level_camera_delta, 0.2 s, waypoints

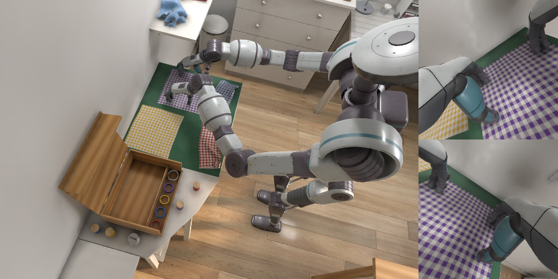R -1 1307 1155, -1 100 0, -97 -1 26, 81, tips 21 7 153, 30 109 154, 6 109 154. L -48 1308 974, -1 100 1, 97 1 -25, 80, tips 21 -8 153, 30 -108 155, 6 -109 154. Base. Camera 1328, 8 87 49, 100 -9 0

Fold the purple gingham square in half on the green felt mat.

R500504500500500500499t501501500i500500500m501499500 L500505500500500500501t501499500i500500500m500501501 B500500500
